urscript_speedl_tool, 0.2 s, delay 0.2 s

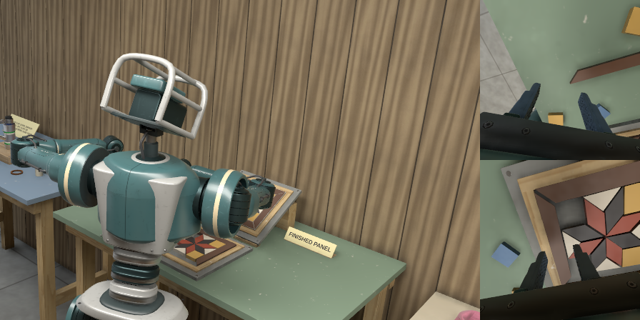R -151 860 1783, 0 100 0, 78 0 -62, 44. L -401 826 1884, 0 100 0, 93 0 36, 64. Base. Camera 923, 2 32 95, 100 -8 0

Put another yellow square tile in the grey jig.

speedl(in_tool([0.119, 0.219, -0.025, -0.02, 0.01, -0.01]), a=5) # right
rq_move(19) # right
speedl(in_tool([0.078, 0.110, 0.001, 0.01, -0.03, -1.13]), a=5) # left
rq_move(106) # left
set_base([0.000, 0.000, 0.00])
